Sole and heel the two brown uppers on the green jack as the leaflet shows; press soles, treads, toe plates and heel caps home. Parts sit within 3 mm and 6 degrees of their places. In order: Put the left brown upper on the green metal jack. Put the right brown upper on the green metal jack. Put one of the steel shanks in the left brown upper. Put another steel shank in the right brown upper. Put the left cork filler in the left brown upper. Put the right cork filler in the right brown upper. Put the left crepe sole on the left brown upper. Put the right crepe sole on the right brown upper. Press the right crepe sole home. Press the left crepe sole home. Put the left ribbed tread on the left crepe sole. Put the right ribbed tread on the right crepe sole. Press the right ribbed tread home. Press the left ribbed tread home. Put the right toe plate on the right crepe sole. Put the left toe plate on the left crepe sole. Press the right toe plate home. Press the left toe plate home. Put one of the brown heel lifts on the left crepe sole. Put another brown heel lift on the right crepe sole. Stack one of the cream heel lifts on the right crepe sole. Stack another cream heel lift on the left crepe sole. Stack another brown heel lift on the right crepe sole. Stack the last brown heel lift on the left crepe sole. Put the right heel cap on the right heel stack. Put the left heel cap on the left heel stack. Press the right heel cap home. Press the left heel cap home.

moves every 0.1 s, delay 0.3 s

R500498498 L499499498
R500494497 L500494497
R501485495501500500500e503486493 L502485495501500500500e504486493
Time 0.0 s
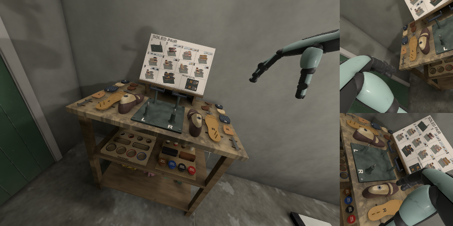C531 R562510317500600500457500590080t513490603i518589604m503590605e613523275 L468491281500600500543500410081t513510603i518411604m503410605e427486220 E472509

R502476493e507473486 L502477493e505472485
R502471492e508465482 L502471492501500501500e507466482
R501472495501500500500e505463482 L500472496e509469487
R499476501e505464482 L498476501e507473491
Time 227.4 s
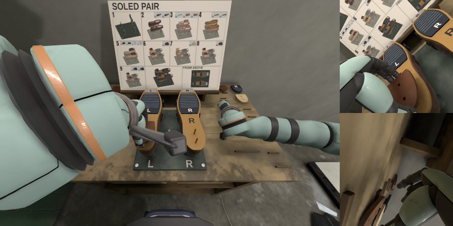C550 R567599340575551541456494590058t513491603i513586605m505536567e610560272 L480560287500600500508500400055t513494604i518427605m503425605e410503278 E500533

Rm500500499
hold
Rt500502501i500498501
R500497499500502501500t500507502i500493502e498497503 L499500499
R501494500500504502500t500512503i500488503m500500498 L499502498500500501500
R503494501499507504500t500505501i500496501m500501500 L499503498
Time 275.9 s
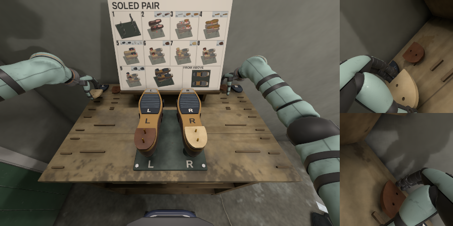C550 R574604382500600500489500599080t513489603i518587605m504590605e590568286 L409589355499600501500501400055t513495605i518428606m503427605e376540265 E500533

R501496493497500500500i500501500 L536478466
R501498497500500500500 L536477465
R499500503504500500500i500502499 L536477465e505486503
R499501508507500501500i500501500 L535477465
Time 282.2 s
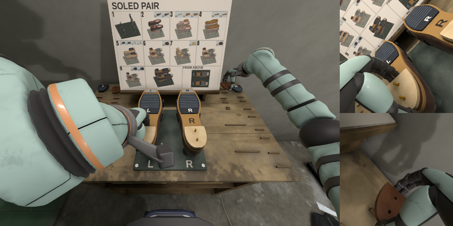C550 R573593375500600501495499600055t512505605i518573605m504574605e595566283 L480567287501600500499500400061t513499604i518425606m504425605e408506279 E500533

R488479461 L480481520t500499500
R485480461 L471486528
R484481461 L466491532500501500500
R483481462 L464496534
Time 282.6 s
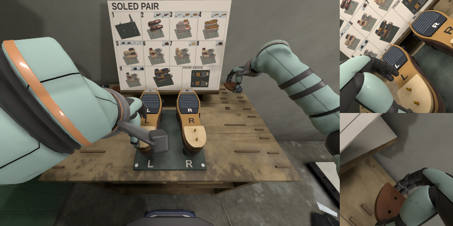C550 R569583360501600501496499600055t512505605i518573606m504574605e605564276 L477560290501600500499500400069t512502604i518421606m504420605e404505276 E500533

R481480463499501501500 L465500535
R480481464 L466505536501501500500
R478481464 L468509536
R476481465 L469511537
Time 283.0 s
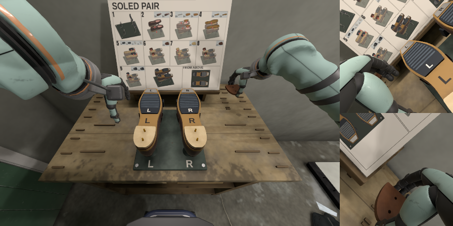C550 R563575344501600501497499600055t512505605i518573606m504574605e612558270 L463557305501600499498499400068t513501604i518421606m504420605e389514270 E500533

R475482466 L470513537501501501500
R474483467 L472514537
R473484467499501500500 L474515538
R472484467 L475517539501501500500
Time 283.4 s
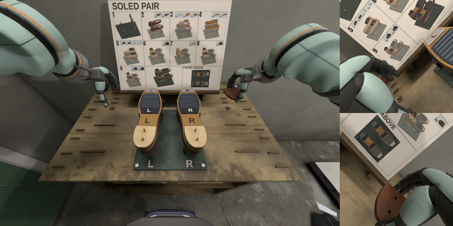C550 R553568329500600501497499600055t512505605i518573606m504574605e614550268 L449561321501600499497499400068t513501604i518421606m504420605e381523266 E500533

R471485467 L476518539
R470486468 L478518540
R470488468e479478515 L480518541501501500500
R469489468e476478516 L483518542
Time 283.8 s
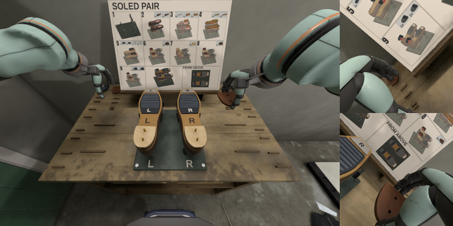C550 R541561315501600501498499600055t512505605i518573606m504574605e611540271 L437569339500600499495499400068t513501604i518421606m504420605e379530266 E500533

R468491468 L485518542502501500500
R468494468499501501500 L486518542
R470497468 L488519542
R475500472 L492519540501501500500
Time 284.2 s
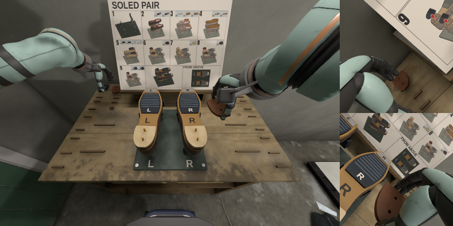C550 R528557301501600501498499600055t512505605i518573606m504574605e603529277 L428577357501600499494499400068t513501604i518421606m504420605e382537272 E500533

R480504477 L495518535
R488508485 L498516524
R496508493 L501512513
R499504496e498508505 L503505506
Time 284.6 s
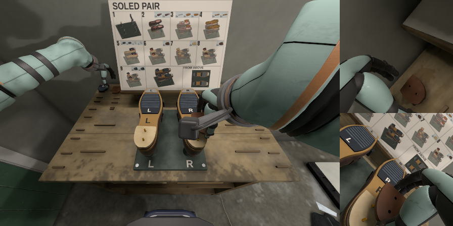C550 R516557289500600500500500600055t512505605i518573606m504574605e590516281 L422586375501600499493499400068t513501604i518421606m504420605e391544282 E500533

Re499509505 L503500501
R501499499
hold
hold
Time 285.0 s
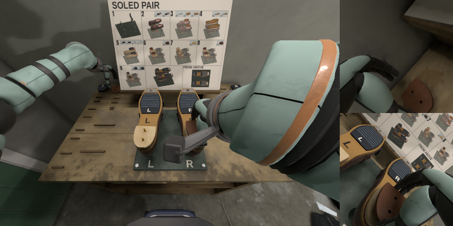C550 R513560286500600500499500600055t512505605i518573606m504574605e585515283 L421591381500600499493500400068t513501604i518421606m504420605e397548286 E500533

hold
L502498499
R501499500
L502497498
R501499499
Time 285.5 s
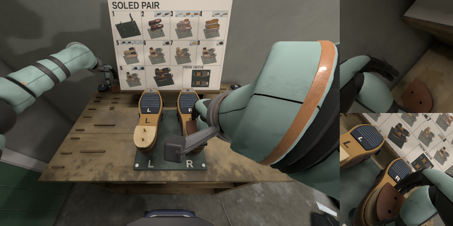C550 R513560286500600500499500600055t512505605i518573606m504574605e585516283 L421591381500600500493500400068t513501604i518421606m504420605e398549287 E500533

hold
hold
R500501498501501502500 L500507499500498501500
R500504497501501504500 L500516500500496501500
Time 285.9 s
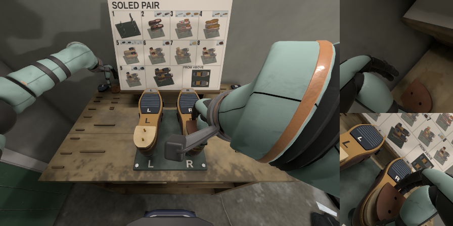C550 R513560286500600500499500600055t512505605i518573606m504574605e585516283 L422591381500600500493500400068t513501604i518421606m504420605e398548287 E500533

R501505498501500504500 L500520500500496500500
R501505499 L500519499500497500500
R500503498500500500500 L500516498
R500500498 L500513498
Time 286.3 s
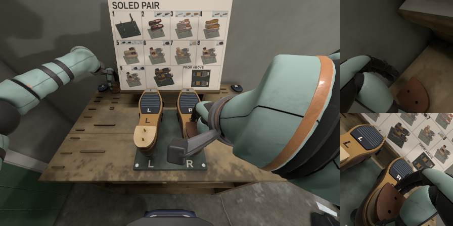C550 R513562286496600501500499600055t512505605i518573606m504574605e586517284 L422596381500600500496500400068t513501604i518421606m504420605e398550287 E500533

L500507498
L501501499
hold
Rt502515499i500490499m500496500
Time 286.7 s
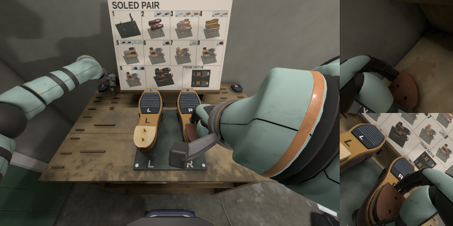C550 R513563286496600501500499600055t513505605i518572606m504573605e586518284 L421603381500600500498500400068t513501604i518421606m504420605e399554287 E500533

Lt500497500i500501500m500503500
R500501499 Lt500495500i500504500m500505500
R500504499 Lt500495500
Lt500495500i500504500m500505500
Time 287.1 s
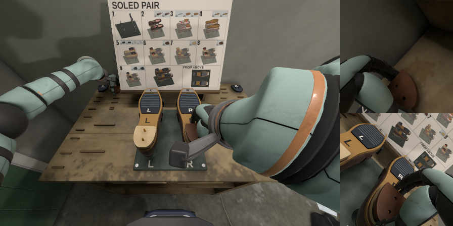C550 R513563286496600501500499600055t513505605i518572605m504574605e586519284 L421603381500600500498500400068t513501604i518421606m504420605e399554287 E500533

Lt500495500i500504500m500505500
Lt500499500m500505500
Rt500514499 Lt500498500i499500500m500501500
Lt500492500i500503500m500501500
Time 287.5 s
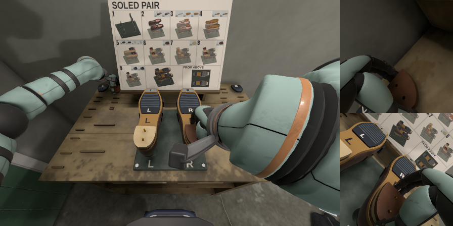C550 R513565286496600501500499600055t514505605i518573605m504574605e586519284 L421603381500600500498500400058t513496604i518425606m504426605e399554287 E500533

Lt500485500i500506500m500502500
Rt500507500i500495500m500498500 Lt500484499i500508500m500504499
Rt501500500i500501500m500501500 Li500509500m500506499
Rt500499500 Lt501486499
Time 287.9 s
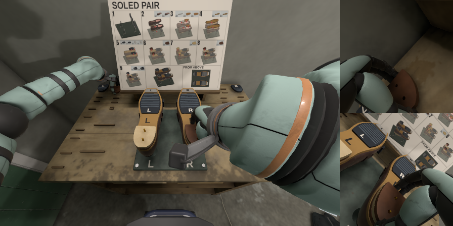C550 R513564286496600501500499600055t513505604i518573605m504574605e586519284 L421603381500600500498500400057t513495604i518425606m504426605e399554287 E500533

Rt500499500i500502500m500502500
Rt500498500i500502500m500502500
Rt500497500i500503500m500503500
Rt500495500i500505500m500504500
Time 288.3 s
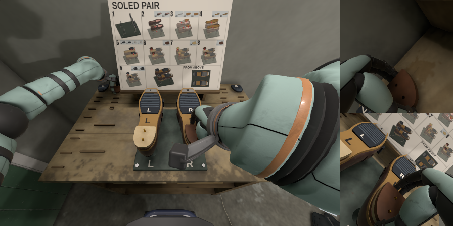C550 R513564286496600501500499600058t513504604i518574605m504575605e586519284 L421603381500600500498500400055t512494605i518426606m504426605e399554287 E500533

Rt500497500
hold
hold
Rt499500500
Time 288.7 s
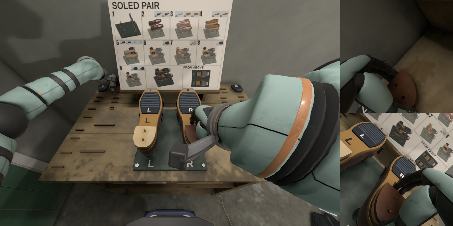C550 R513564286496600501500499600066t513500604i518578605m504578605e586519284 L421603381500600500498500400055t513494605i518426606m504426605e399554287 E500533

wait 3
R501494498
R501486498e503498498
R505481505e509500495
R514480516e520510493
R523485526
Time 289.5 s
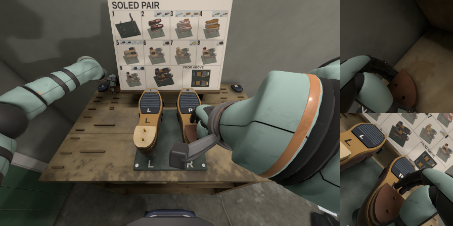C550 R513563286496600501500499600068t512499604i518580605m504579605e586519284 L421603381500600500498500400055t513494605i518426606m504426605e399554287 E500533

R530490534500501500500
R534496536500501499500 L501498498
R534501536e526533490
R534504536e521535491
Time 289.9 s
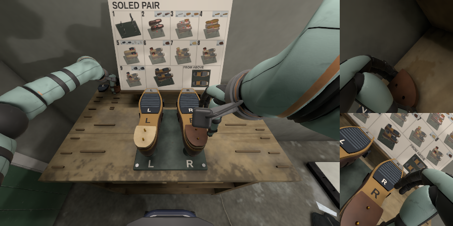C550 R520556295495600500500500600068t512499604i518580605m504579605e594521281 L422603382500600500498500400055t513494605i518426606m504426605e399554287 E500533

R534507536
R533510535501501499500
R533513535
R532514535
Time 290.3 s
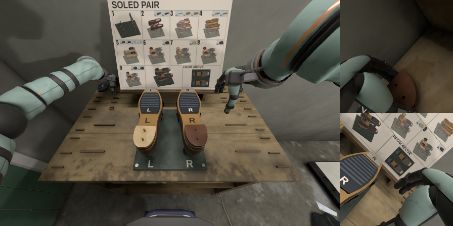C550 R535557311496600500501500600068t512499604i518580605m504579605e606534275 L421603381500600500498500400055t513494605i518426606m504426605e398554287 E500533

R531515535
R531516535501500499500e501528499
R531516535e498527501
R531517535e496524502
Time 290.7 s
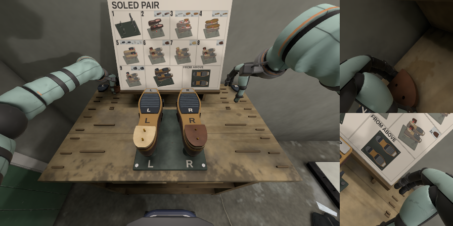C550 R550563327497600500501500600068t512499604i518580605m504579605e612545271 L421603381500600500498500400055t513494605i518426606m504426605e398554287 E500533

R530517534501501499500
R530517534
R530517535
R530516535
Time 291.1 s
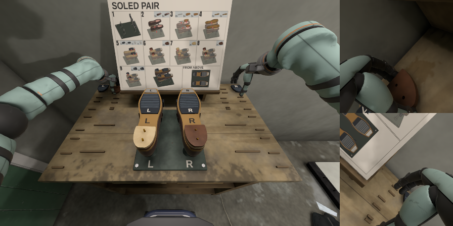C550 R564571343498600500501500600068t512499604i518580605m504579605e613556270 L421603381500600500498500400055t513494605i518426606m504426605e398554287 E500533

R529516535501501499500
R529516535
R529515535
R527515534501500499500
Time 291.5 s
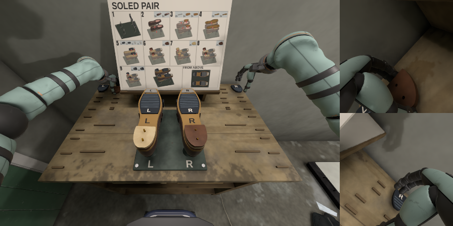C550 R579579358498600500502501600068t512499604i518580605m504579605e610562272 L421604381500600500498500400055t513494605i518426606m504426605e398554287 E500533

R525515531
R519514524
R510512515
R504508507
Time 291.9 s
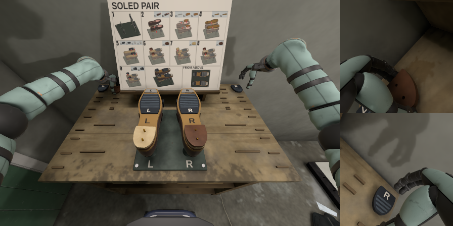C550 R592587373499600499503501600068t512499604i518580605m504579605e602563279 L421604381500600500498500400055t513494605i518426606m504426605e398554287 E500533

hold
Lt502486499i499509500
hold
hold
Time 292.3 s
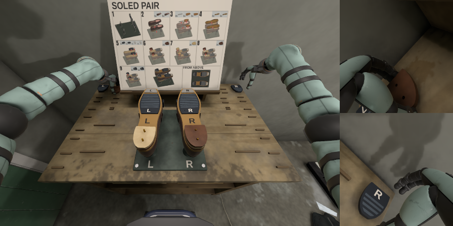C550 R598592379500600500503500600068t512499604i518580605m504579605e595562284 L421604381500600500498500400055t513494605i518426606m504426605e398554287 E500533

hold
hold
R497498498 L499498498
hold
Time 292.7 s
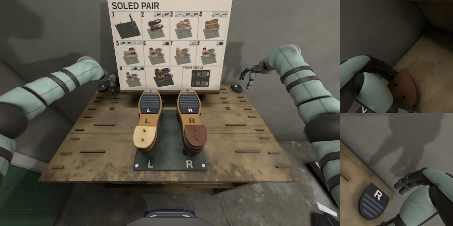C550 R597592380500600500503500600068t512499604i518580605m504579605e595562284 L421604381500600500498500400055t514494605i517426605m504427605e398554287 E500533

hold
hold
R496505500500497500500 L500491498
R493513502500494500500 L500482497t499486499
R493516503500495500500 L500475492
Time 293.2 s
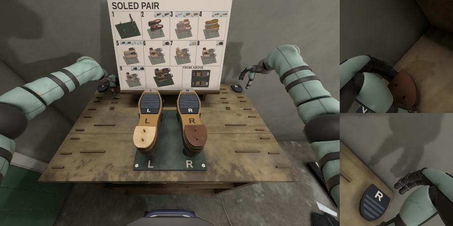C550 R597592380500600500503500600068t512499604i518580605m504579605e595562284 L421603381500600500498500400055t514494605i517426605m504427605e398554287 E500533

R494517501500496500500 L500471484
R497515499 L502470470e478481484
R499512498 L505469459500501500500e473478478
R499506497 L508471453
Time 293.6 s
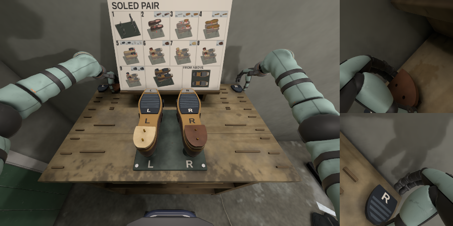C550 R595597381500600500497500600068t512499604i518580605m504579605e593563285 L421597380500600500498500400055t513494605i517426605m504426605e396551286 E500533

L512473451499501500500
R500498498 L516474452499502499500
L520475454
L524475456499501500500
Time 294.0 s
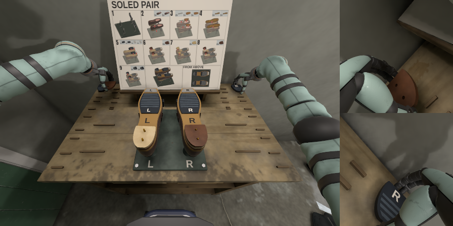C550 R594603381500600500495500600068t512499604i518580605m504579605e592566285 L423585364499600501498501400055t513494604i517426605m504426605e384542276 E500533

L527476457499501500500
L530476459
L532477460499501499500
L533478460499502500500
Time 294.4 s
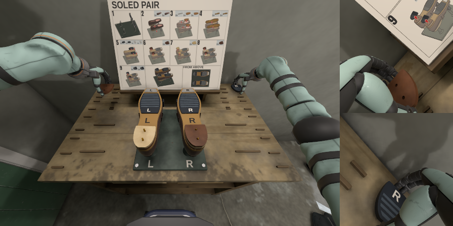C550 R594603382500600500495500600068t512499604i518580605m504579605e592566285 L431574344499600501496501400055t513494604i517426605m504426605e378534267 E500533

L534478460499502500500
L535480461
L537482461
L537484460499501500500
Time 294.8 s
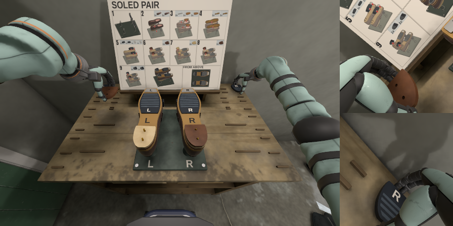C550 R594603382500600500495500600068t512499604i518580605m504579605e592566285 L445565327500600501494501400055t513494604i517426605m504426605e379528265 E500533

L537487458499502500500
L536491457
L535495458499501499500
L532499460499501499500
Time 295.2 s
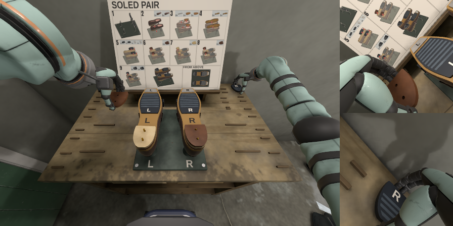C550 R594603382500600500495500600068t512499604i518580605m504579605e591566285 L460558310499600501493501400055t513494604i517426605m504426605e385520269 E500533

L527504464
L518509475499501500500
L509510487
L503506494
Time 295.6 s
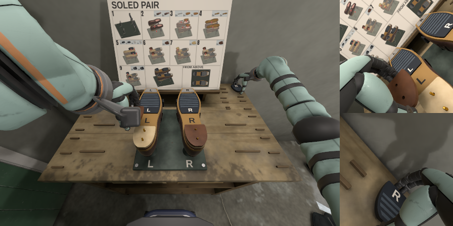C550 R594603382500600500495500600068t512499604i518580605m504579605e591566285 L475556293500600501491501400055t513494604i517426605m504426605e398509274 E500533

hold
L499499499
hold
hold
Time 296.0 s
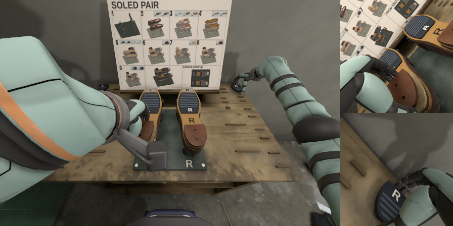C550 R594603382500600500495500600068t512499604i518580605m504579605e591566285 L480560286500600500490500400055t513494604i517426605m504426605e405505277 E500533

hold
hold
L499499499
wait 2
Rt500503500i500497500m500497500 L499501499500500499500
Rt500505500i500494500m500495500 L500503500500499499500
Rt500505500 L500504500
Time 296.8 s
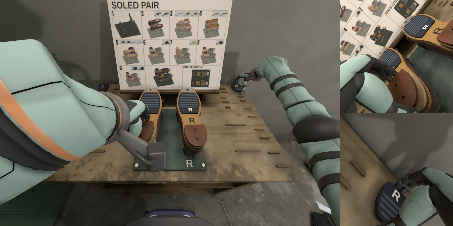C550 R594603382500600500495500600068t512499604i518580605m504579605e591566285 L480560286500600500490500400055t513494604i517426605m504426605e405506277 E500533

Rt500505500i500494500m500495500 L500504499
Rt500505500i500494500m500495500
Rt500501500i500499500m500495500
Rt500504500i500498500m500499500
